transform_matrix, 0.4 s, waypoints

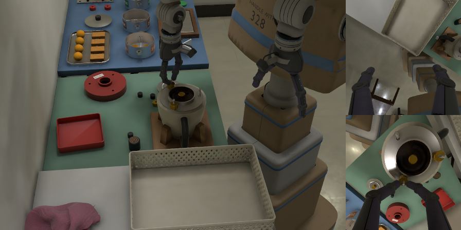R 328 -202 192, 0 0 -100, 96 29 0, 12, tips 0 -14 146, 0 14 147. L 332 223 381, 0 0 -100, 0 -100 0, 126, tips 0 75 146, 0 -74 147. Base. Camera 1102 774 1103, -47 -59 -65, -78 63 0
right matrix: -0.290 0.957 0.002 0.328 0.957 0.290 0.004 -0.202 0.003 0.003 -1.000 0.192; gripper: 0.012; thumb: 0.000 -0.014 0.146; index: 0.000 0.014 0.147
left matrix: 1.000 0.000 -0.002 0.332 0.000 -1.000 0.001 0.223 -0.002 -0.001 -1.000 0.381; gripper: 0.126; thumb: 0.000 0.075 0.146; index: 0.000 -0.074 0.147
base: 0.000 0.000 0.000

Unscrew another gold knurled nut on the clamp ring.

right matrix: -0.492 0.871 -0.004 0.328 0.871 0.492 -0.004 -0.201 -0.001 -0.005 -1.000 0.181; thumb: 0.000 -0.014 0.147; index: 0.000 0.015 0.147
left matrix: 1.000 0.000 -0.001 0.332 0.000 -1.000 0.001 0.223 -0.001 -0.001 -1.000 0.381
